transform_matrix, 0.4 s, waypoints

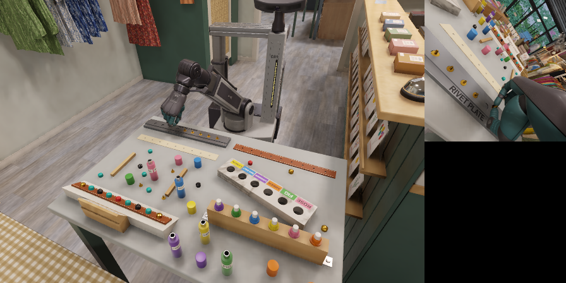R 514 -141 28, -2 -23 -97, 100 -9 0, 0, tips 18 37 104, 20 57 104, 7 32 73, -8 29 67, -17 31 59. Base. Camera 1221 309 581, -73 -29 -62, -34 94 -5
matrix: 0.089 0.996 -0.017 0.514 0.968 -0.091 -0.234 -0.141 -0.234 0.004 -0.972 0.028; gripper: 0.000; thumb: 0.018 0.037 0.104; index: 0.020 0.057 0.104; middle: 0.007 0.032 0.073; ring: -0.008 0.029 0.067; little: -0.017 0.031 0.059
base: 0.000 0.000 0.000

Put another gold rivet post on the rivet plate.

matrix: 0.092 0.996 -0.019 0.515 0.968 -0.094 -0.233 -0.138 -0.233 0.003 -0.972 0.022; thumb: 0.018 0.041 0.102; index: 0.020 0.053 0.101; ring: -0.008 0.029 0.065; little: -0.016 0.030 0.061
